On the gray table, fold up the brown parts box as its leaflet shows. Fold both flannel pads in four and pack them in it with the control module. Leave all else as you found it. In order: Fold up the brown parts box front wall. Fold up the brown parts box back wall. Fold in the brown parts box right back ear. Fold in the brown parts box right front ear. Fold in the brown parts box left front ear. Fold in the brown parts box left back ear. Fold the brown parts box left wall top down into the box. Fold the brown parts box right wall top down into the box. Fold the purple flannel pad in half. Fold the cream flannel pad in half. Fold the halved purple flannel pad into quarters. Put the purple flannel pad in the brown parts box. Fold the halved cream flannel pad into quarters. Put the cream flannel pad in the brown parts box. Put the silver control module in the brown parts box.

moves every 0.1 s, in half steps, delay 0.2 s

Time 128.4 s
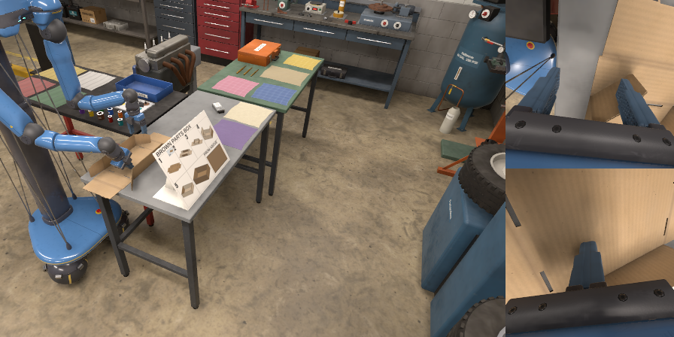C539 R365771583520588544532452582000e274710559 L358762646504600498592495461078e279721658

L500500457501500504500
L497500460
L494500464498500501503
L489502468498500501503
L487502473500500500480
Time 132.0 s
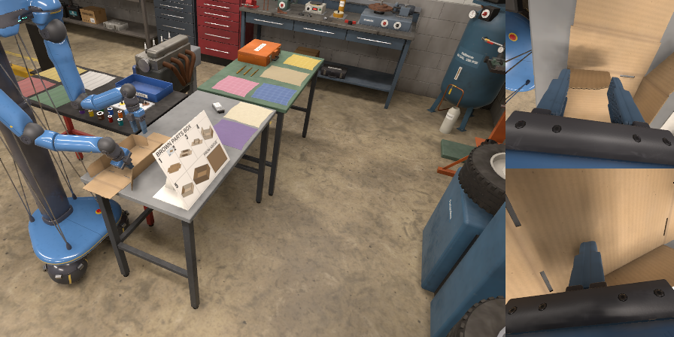C539 R365771583520588544532452582000e275710559 L368751635512599494591487461048e288720656

L584498466500500500489
L584498466
L584496466500500500489
L584496466
L580498468500500500500
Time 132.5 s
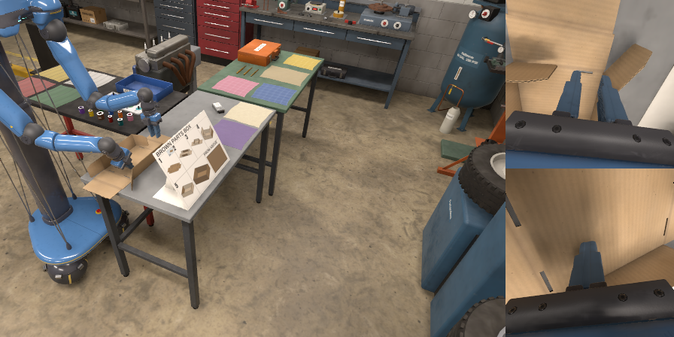C539 R365771583520588544532452582000e275710559 L391750625511599495591488461026e310714649

L565502474501500502500
L550504480501500504500
L542506481501500504500
L538504482
L524502490501500502500
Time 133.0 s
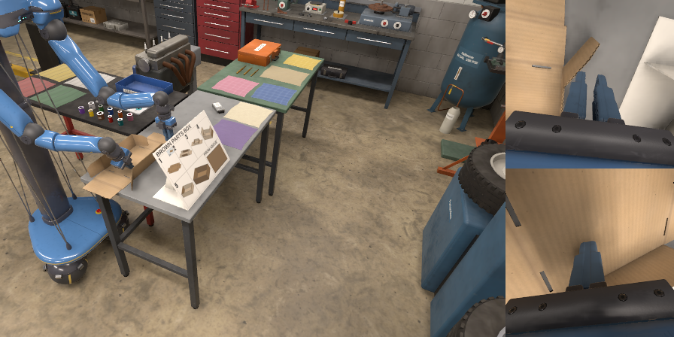C539 R365771583520588544532452582000e275710559 L409750618509600496591490461014e329703643

L509502496
hold
hold
L503524501
L503546501501500502500
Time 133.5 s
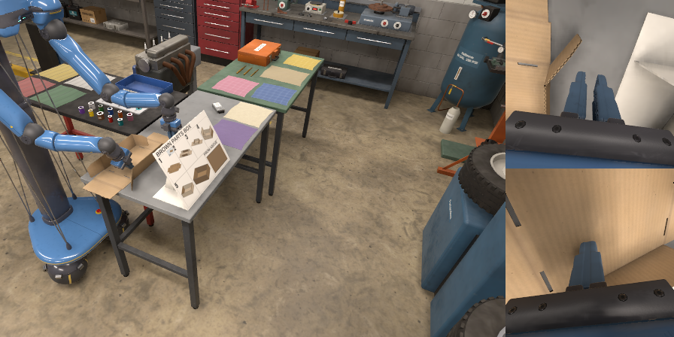C539 R365771583520588544532452582000e275710559 L414750615507600497592492461014e334698641

L503554501
L503550503501500502508
L497532514501500504500
L493510526501500504516
L489502532
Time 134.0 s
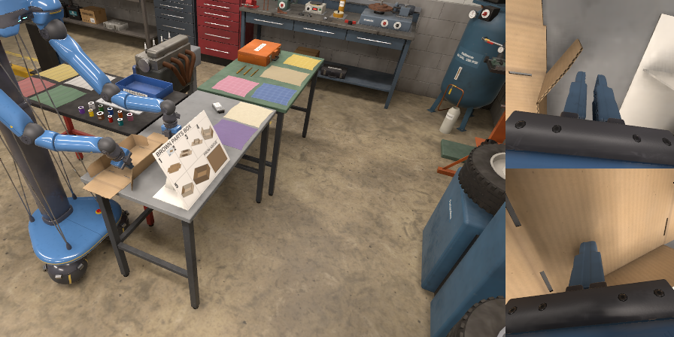C539 R365771583520588544532452582000e275710559 L414761616506600497592493461014e335697641

L488502535500500500533
L490500534
L491502532501500502524
L492504527
L487504522501500502512
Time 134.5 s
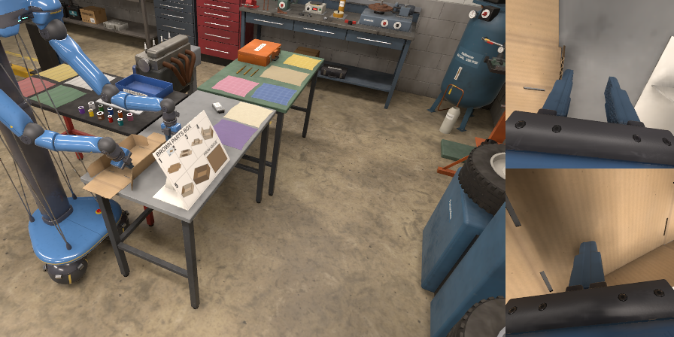C539 R365771583520588544532452582000e275710559 L411761624505600498592495461047e332701645

L482502514
L477502503501500502506
L475502491
L474502483501500502500
L470502480
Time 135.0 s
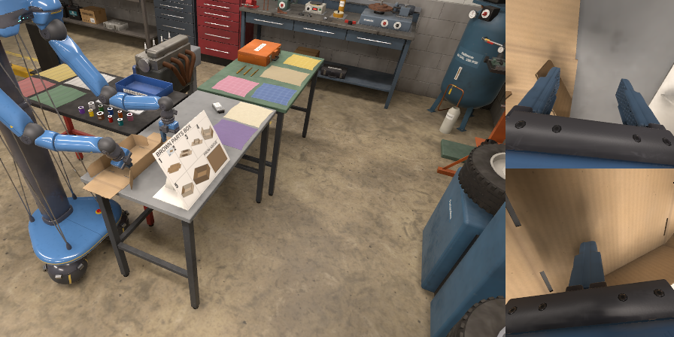C539 R365771583520588544532452582000e275710559 L407762629503600498592496461079e327705647

L469502476501500502500
L471502471501500504500
L475504469
L479502470
L483502468
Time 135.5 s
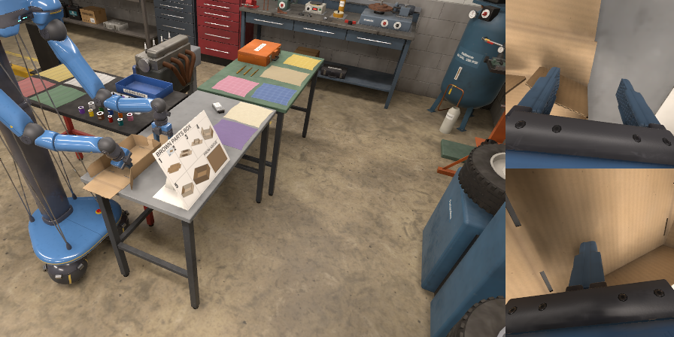C539 R365771583520588544532452582000e275710559 L398762623502600499592498461079e321708646

L489502468
L494502468500500500479
L490502474
L485502480501500502465
L489500483
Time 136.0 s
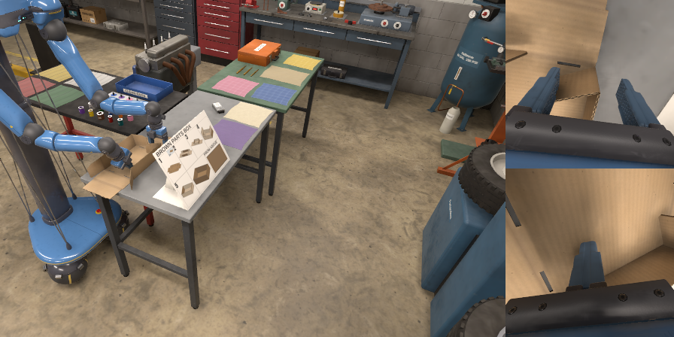C539 R365771583520588544532452582000e275710559 L394762615502600500592498461079e318709643

L493500483500500500468
L497502486
L500502489498500501492
L501502493
L502502495
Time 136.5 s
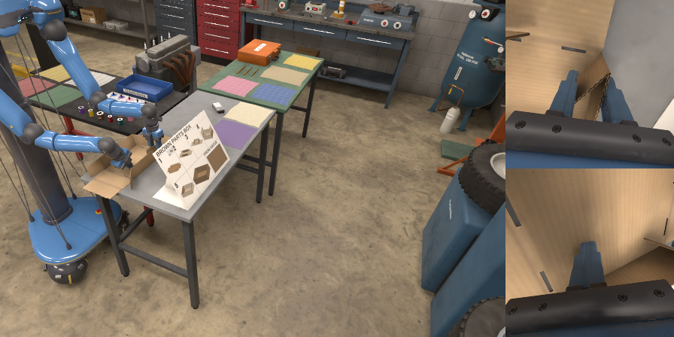C539 R365771583520588544532452582000e275710559 L390762610501600500592499461035e317710641

hold
hold
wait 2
L506496509503498501525
L511490517503498501540
L517484526499500498540
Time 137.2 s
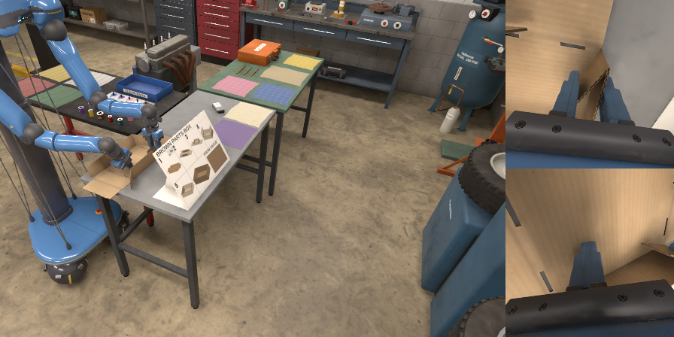C539 R365771583520588544532452582000e275710559 L390762609501600499592499461030e317710641

L519482531498500494540
L517478536497500493540
R498510501 L518472538496500491500
R493482499494498500500 L516460535496500491500
R487452494489492500500 L506454526496500491491
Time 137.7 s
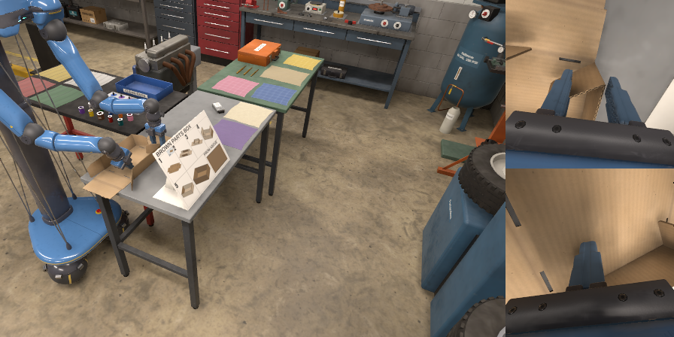C539 R365771583520588544532452582000e275710559 L394757616504600499592495461054e317710644

R487448490488486496500 L472468500497500493500
R488464487487482494510 L436488476499500496491
R493474488488480492506 L419498466
R495474487488478492507 L421502465501500502500
R495476487486478493500 L441518476502500506500
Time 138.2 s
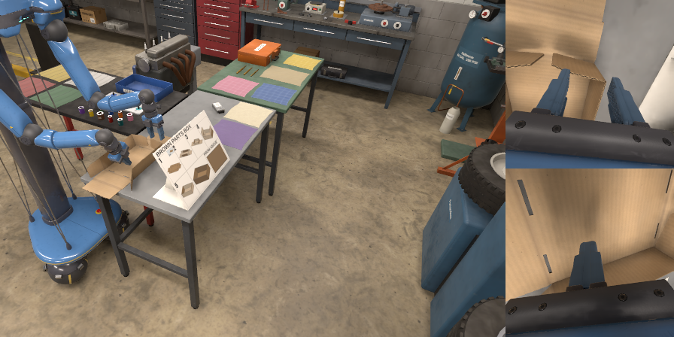C539 R363763581518591538525458587000e272711560 L392749620511599495591488461053e310714647

R497478486486478493500 L463532489503500507500
R497478486486478493500 L472538494504500509500
R498478486486478493507 L474538495504500509500
R504482483487478494500 L482544499503500507500
R509488479486476497500 L491550499502500506500
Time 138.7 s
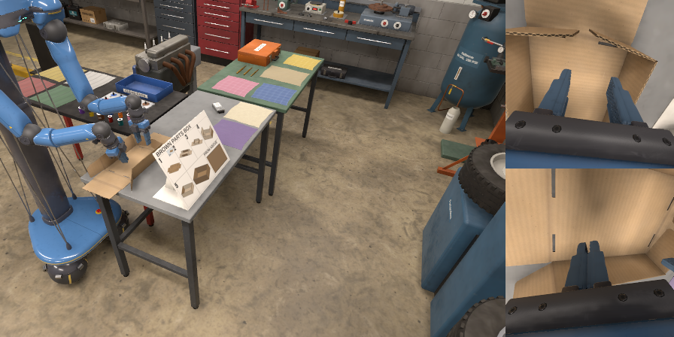C539 R361755577518594530501470595004e272712560 L374754614507600498592493461050e300717648

R514492477486474497500 L496552500502500506500
R514492477486472497503 L498550501502500506500
R514490477485474495500 L501536502501500504500
R514492477487474494500 L501518502
R514490477488474496500 L498510501
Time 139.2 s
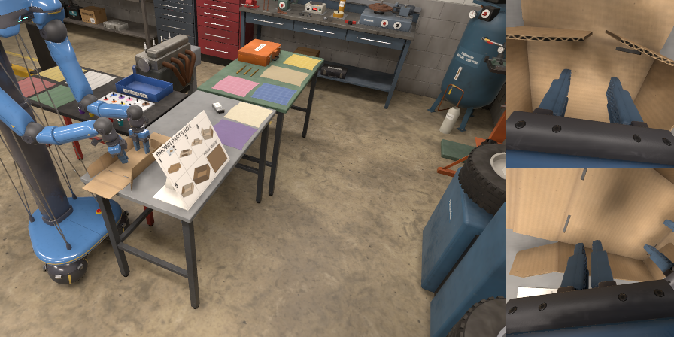C539 R364751572516597521477483596011e276709560 L372768613501600501592499461050e300717648

R513488478486474497503 L497512499
R513490478485474495500 L500512500
R517492478487474494500 L500512500
R524498475488472498500
R531504475487470501500 L500514500
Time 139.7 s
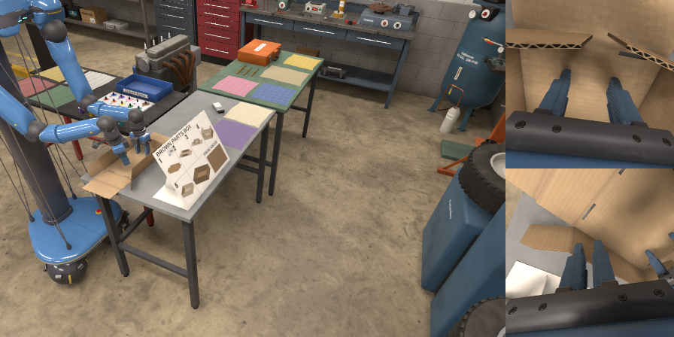C539 R368749566515598513455495589014e281707560 L372771614500600501592500461050e300717648

R535504475488470503500
R535504475490470502500
R535504475489470500500
R533506476489468500500
R534504473488468503500
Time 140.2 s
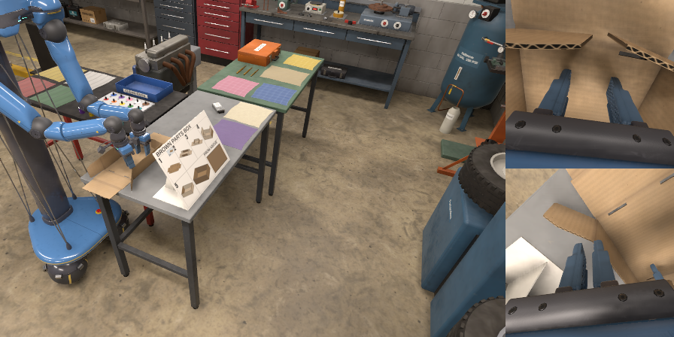C539 R376749558513599506430505571014e289700558 L372771614500600500592500461050e300717648

R534504473488470503500
R535504475489470500500
R532504478489472500500
R521502487494484500500
hold
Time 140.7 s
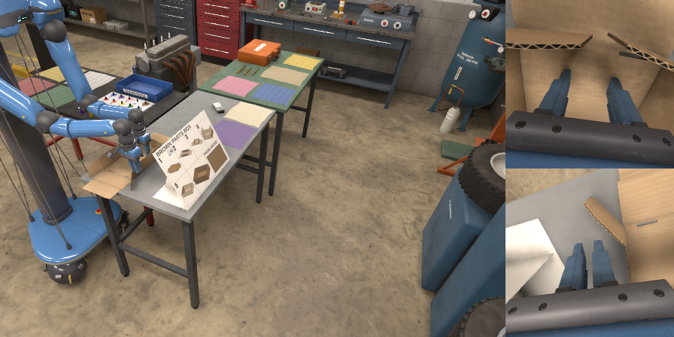C539 R384750551511599499412511546014e298692557 L372771614500600500592500461050e300717647

R504502499
R504500499500500500500
hold
R502506499
R501524497
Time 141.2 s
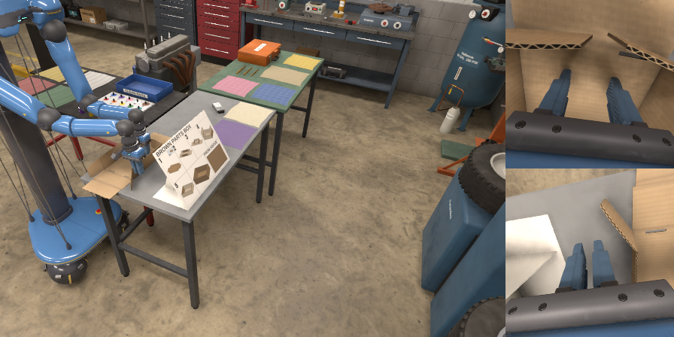C539 R387750550511599497409512539014e301689556 L372771614500600501592500461050e300717647

R500544496498500501500
R500552496
R500548496500500500508
R490530491501500504500
R476512488504500509517
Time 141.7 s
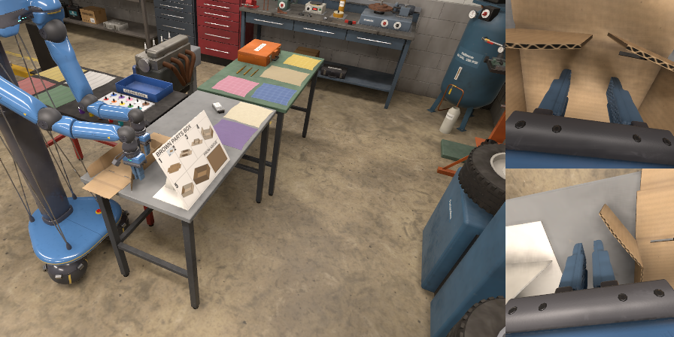C539 R386759549511599496408512539014e301688556 L372771614500600501592500461050e300717647

R468504485503500507500
R467500483501500502520
R470502484
R472502485501500502518
R474502489
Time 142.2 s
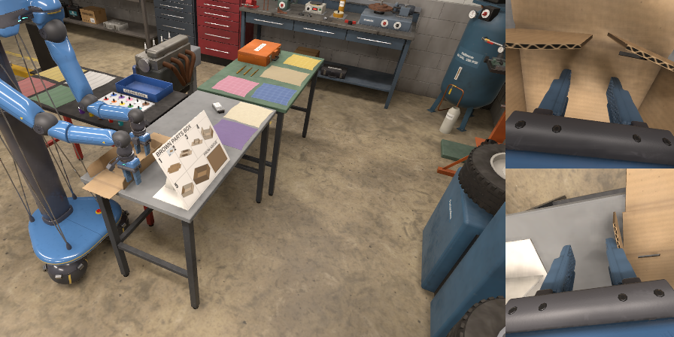C539 R380761546507600498408508539044e297693555 L372771614500600500592500461050e300717648

R476502494500500504512
R480502504500500504500
R484502515501500504506
R488504524501500504500
R493502531501500504500
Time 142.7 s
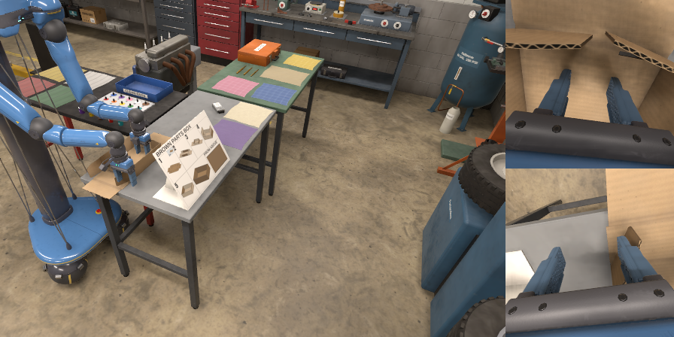C539 R372761545505600498408505539078e290699554 L372771614500600501592500461050e300717648

R495502536501500504500
R497502542501500504500
R501504540501500504500
R506504541501500504500
R509502537
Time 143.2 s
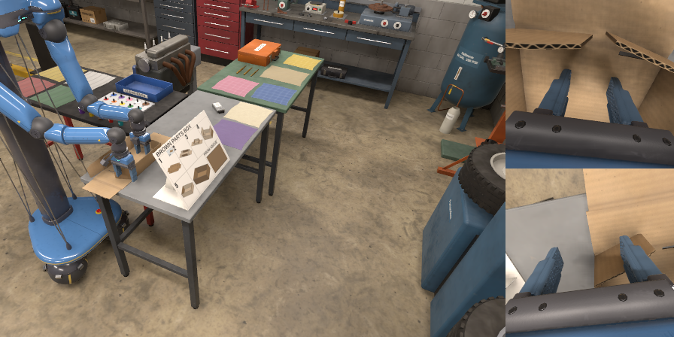C539 R369762554502600499408502539079e289701558 L372771614500600501592500461050e300717647

R512502536
R516502530
R518500527501500502480
R512500525
R506502526502500499466
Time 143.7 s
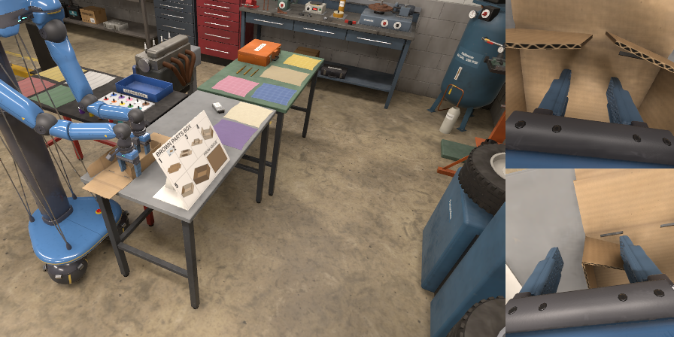C539 R372762564500600500408500539079e292698562 L372771614500600501592500461050e300717647

R504502522
R507502517500500500477
R510500513
R508500510500500500495
R507502506
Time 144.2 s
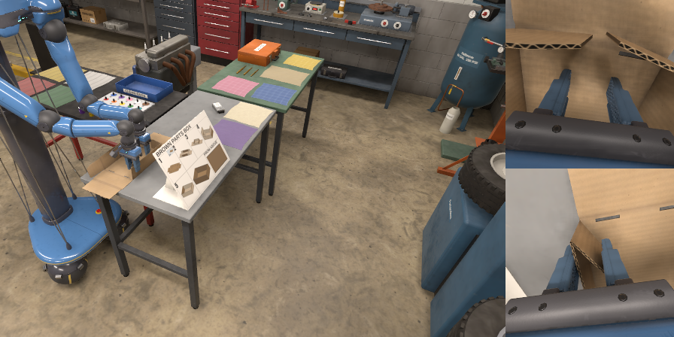C539 R373762570500600500408500539034e294696564 L372771614500600501592500461050e300717647

R506502504
hold
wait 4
R504502500
hold
hold
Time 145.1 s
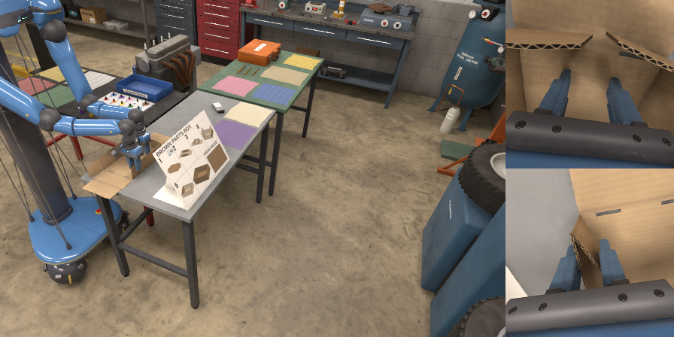C539 R374762571500600500408500539029e295695565 L372771614500600501592500461050e300717648

R504502499
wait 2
R498498490500500500526
R494494479500500500540
R490488470499500498540
R490482465498500494540
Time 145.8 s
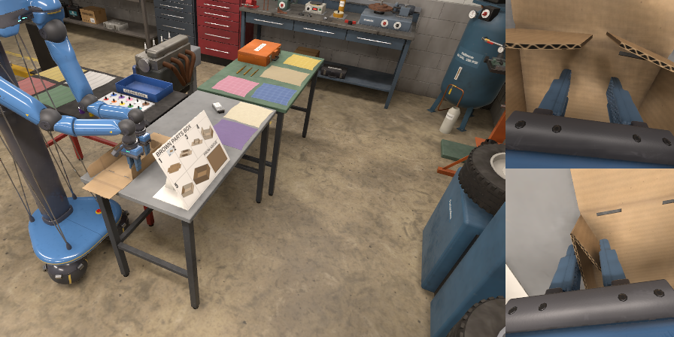C539 R374761570500600500408500539029e295695565 L372771614500600500592500461050e300717647

R489478461496500491540
R487472462496500491517
R487462467494500491500
R483454474494500491490
R459470495497500493500
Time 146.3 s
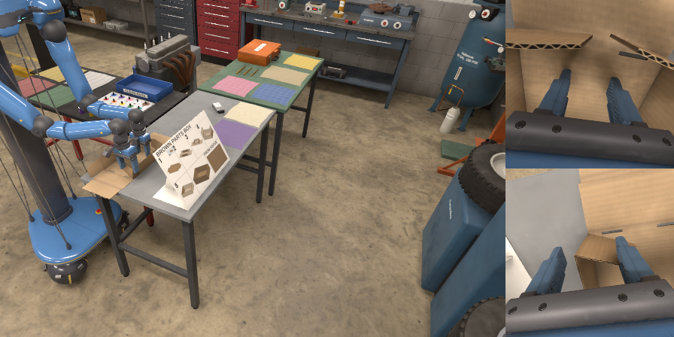C539 R371755561507600498408507538069e287702561 L372771614500600501592500461050e300717647

R434494513499500496470
R424506524499500498500
R422504525499500498488
R422504525
R424506524500500500489
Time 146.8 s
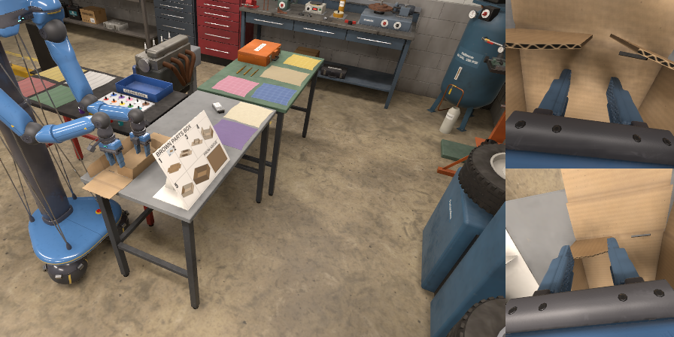C539 R357749561513599495409514538048e272711562 L372771614500600501592500461050e300717647

R422506525497500499500
R422504525497500499489
R424504524
R424504524500500500500
R430506524
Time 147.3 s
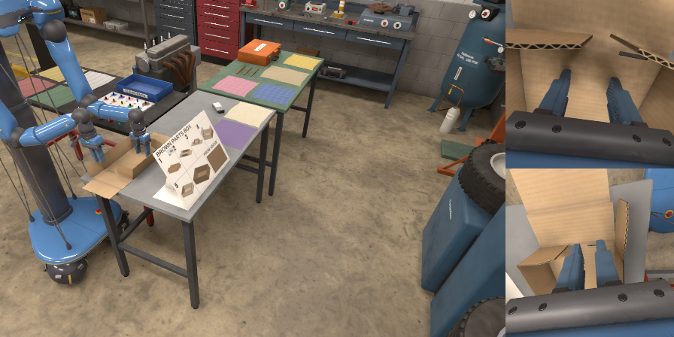C539 R336749567515599493409517538019e251719563 L372771614500600501592500461050e300717647

R441512519
R468530511501500504500
R493546503503500507500
R504552499504500509500
R506548498506500509500
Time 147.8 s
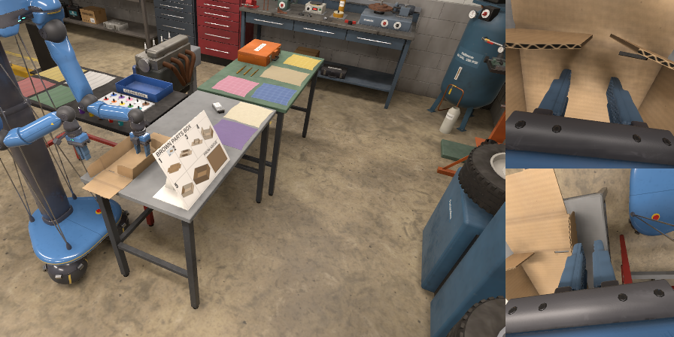C539 R317752573516598493409517538015e234721561 L372771614500600501592500461050e300717647

R503530497
R502510499501500502500
hold
hold
R505502481501500502532
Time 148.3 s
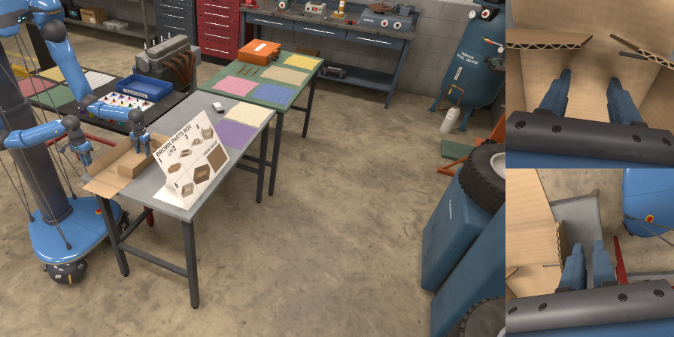C539 R317762573510599496408511538015e235721561 L372771614500600501592500461050e300717648

R507502465501500504540
R513502467502500506540
R518502475501500504540
R524500486501500504540
R526500496501500504540
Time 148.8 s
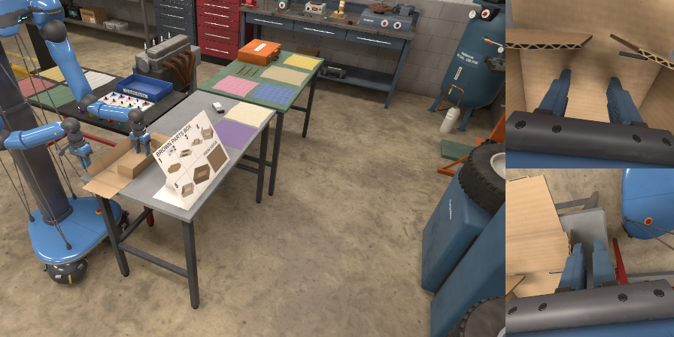C539 R318763568507600497408508539018e236721561 L372771614500600501592500461050e300717647

R530500505501500504532
R534500514500500504519
R536498520501500504500
R535498523501500504500
R533500528501500504500
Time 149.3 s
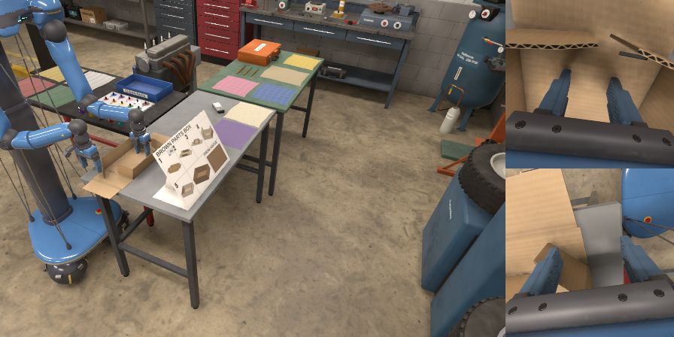C539 R325762568504600498408504539080e245720562 L372771614500600501592500461050e300717647

R532500530501500504500
R525500531
R522500532
R515500531
R512500530503500501477
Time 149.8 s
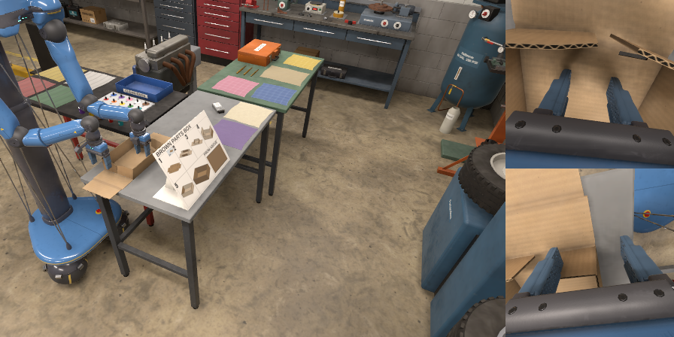C539 R333762575500600500408501539080e255718564 L372771614500600501592500461050e300717647

R516502524
R523502519500500500464
R519500516
R510500515500500500460
R507500512500500500468
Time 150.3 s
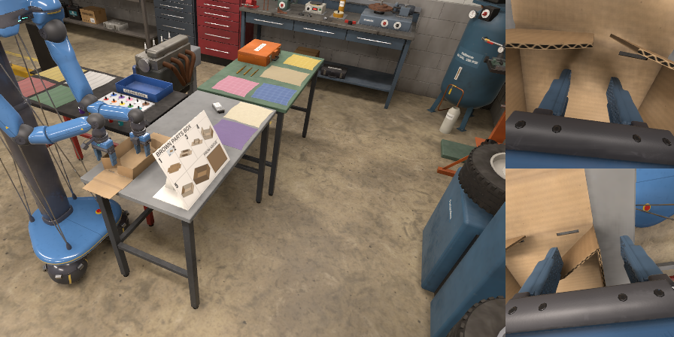C539 R337762583500600500408500539080e260716566 L372771614500600501592500461050e300717647

R506502509500500500478
R504502505
R503502503
hold
hold
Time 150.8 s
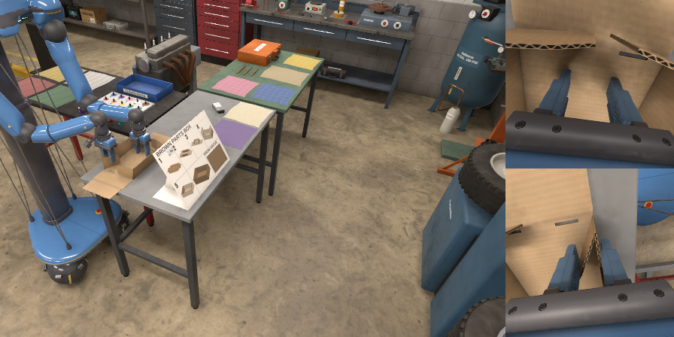C539 R339762585500600500408501539032e262715568 L372771614500600501592500461050e300717647

hold
R504498490501500502514
R504496477500500500525
R502494467499500496500
R500490461498500494528
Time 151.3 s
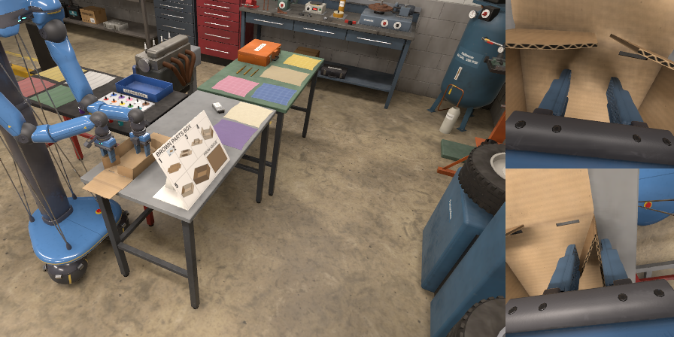C539 R339762584500600500408500539032e262715567 L372771614500600500592500461050e300717647

R495486461497500493500 L498514501500500500500
R489480461496500491500
R481464464496500489500
R479454470496500491494
R487466473504510494500
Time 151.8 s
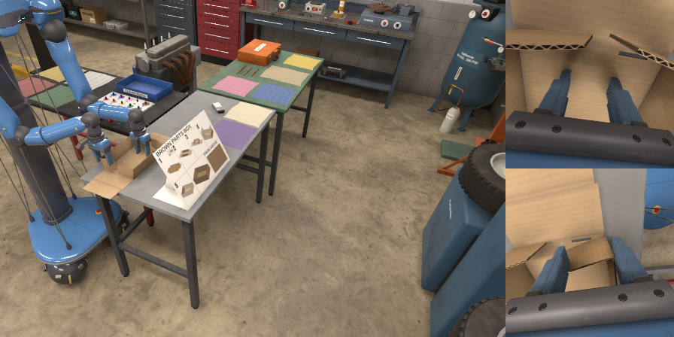C539 R337758575506600498408507539060e257717564 L372771613500600500592500461050e300717648

R498486473512520497488
R503496471516524498500
R503496471516524498494
R503496471516524498500
R504496473518524497494
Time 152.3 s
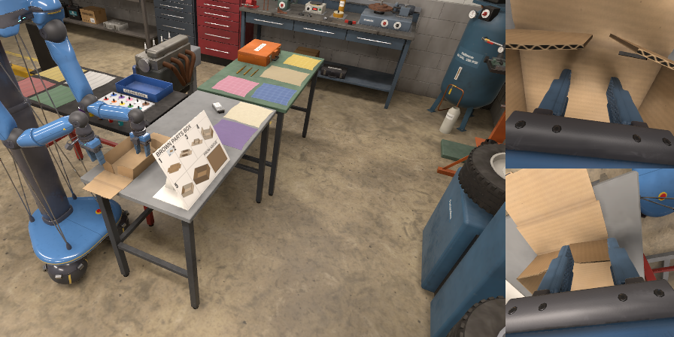C539 R334750566513599504415509553043e252719562 L372771613500600500592500461050e300717647

R504496473518524497500
R503494471516524498494
R503494471517524500500
R503496471517524500495
R501504471520522501500
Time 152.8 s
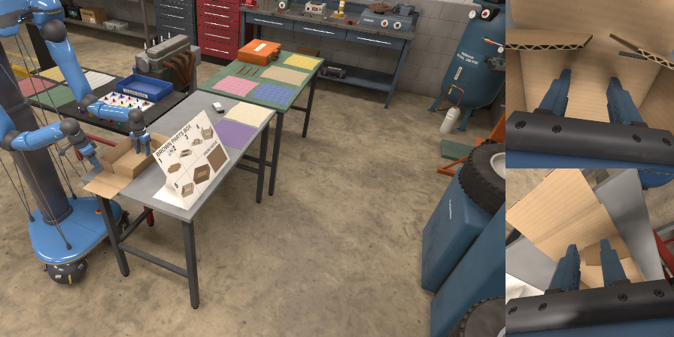C539 R334749558518597517430500572030e250719559 L372771613500600500592500461050e300717647

R499512470521522504495
R499516470522522506500
R499514470524522506495
R498514468525522507500
R498514468523520508495
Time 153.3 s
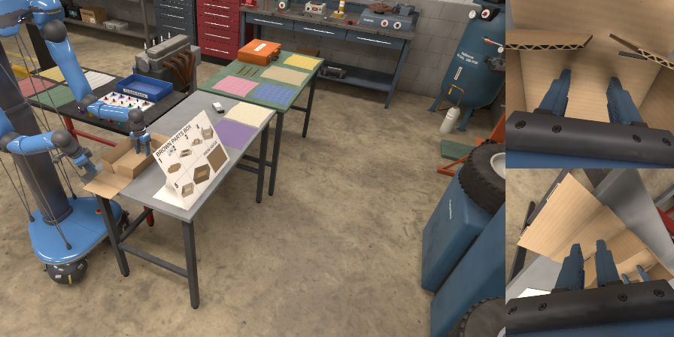C539 R334751550521592532447483583015e249719555 L372771613500600500592500461050e300717647

R500514468522520506500
R500514468524522506497
R498514468524522506500
R501514470522520506495
R501512470523520508500
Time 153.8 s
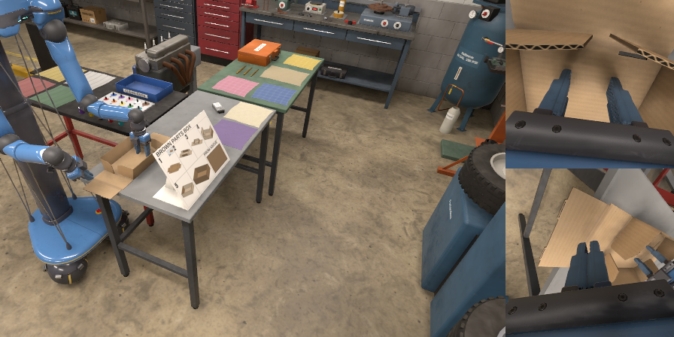C539 R333754541524584548467460585004e250719551 L372771613500600500592500461050e300717647

R501512470523522508500
R503518475523520510500
R505524485523516510500
R506524489524516512500
R506524489525516514500
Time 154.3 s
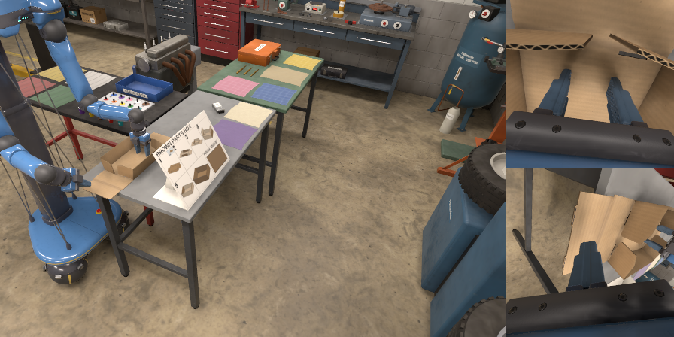C539 R333758534528575560485442580000e252717546 L372771613500600500592500461050e300717647

R508524488524514512500
R506524487524516512500
R506524487524516512500
R506524489522516513500
R508524488523514514500
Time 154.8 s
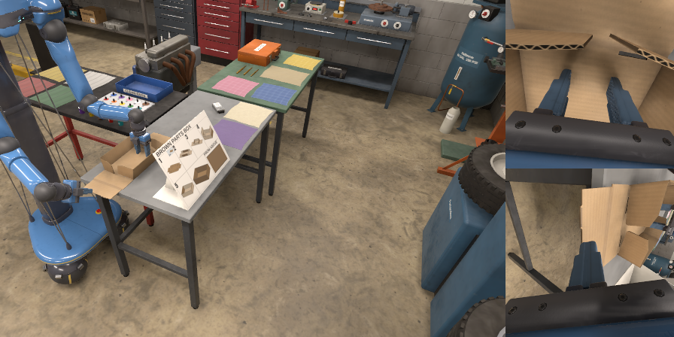C539 R334765531531561573505422562000e256715540 L372771613500600500592500461050e300717648

R508526488524514512500
R510544503517510506500
R513560521509502501500
R520546544504500499500
R524522555
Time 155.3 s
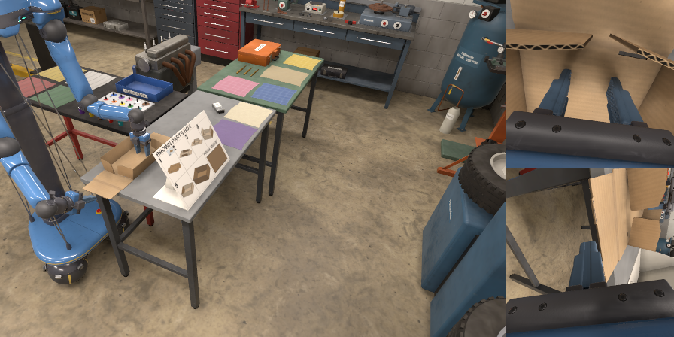C539 R336775530534548581519412544000e263710531 L372771613500600500592500461050e300717648

R514510540
R507502512
R503502501
hold
R500500500
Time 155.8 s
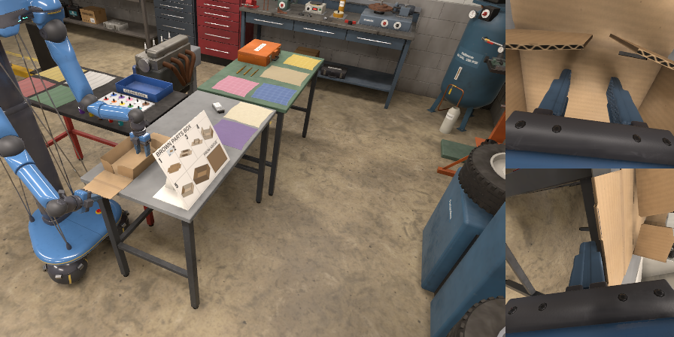C539 R340779539535547581518412543000e266709533 L372771613500600500592500461050e300717647

R500488500
R501476497501500502500
R501470497
R502468499
R501462504
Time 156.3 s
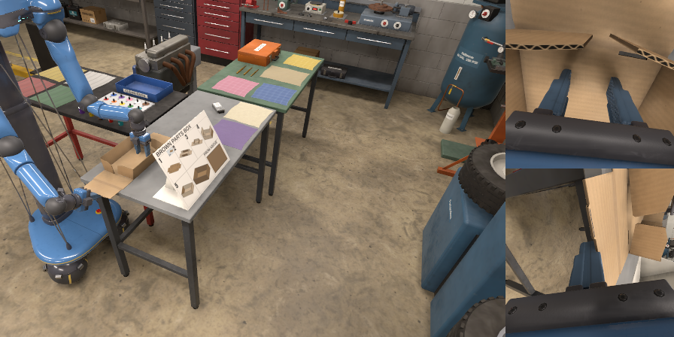C539 R339776538534547581519412543000e265711534 L372771613500600500592500461050e300717647

R504456505500500500510
R506456509500500500507
R506456510502500499520
R508458514
R510462520500498500533
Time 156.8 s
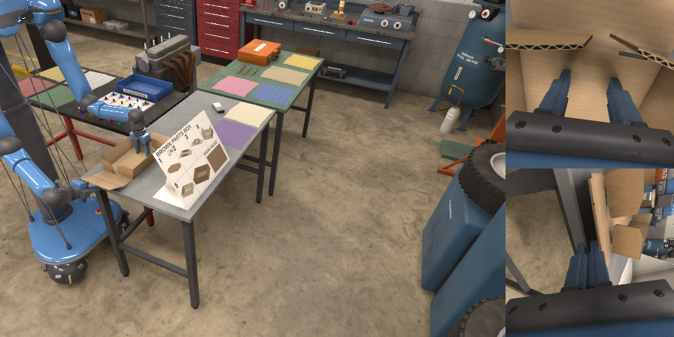C539 R340765539535548581519412544006e260714539 L372771613500600500592500461050e300717647

R512466525
R514468529502500499540
R516472535502500499527
R520478539500500500526
R522482543
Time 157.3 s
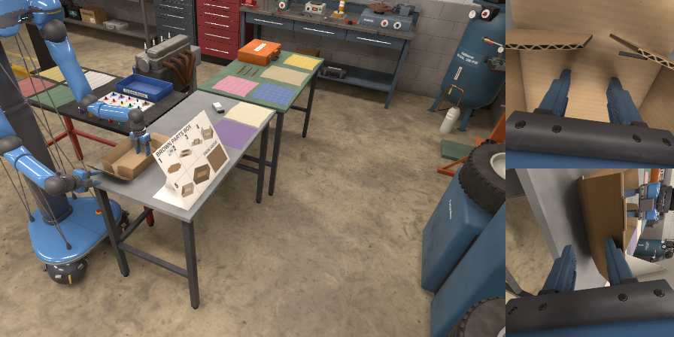C539 R342755545534547581518412544040e257715543 L372771613500600500592500461050e300717647

R522486545502500499506
R522492549
R523496551
R521498548
R520498544
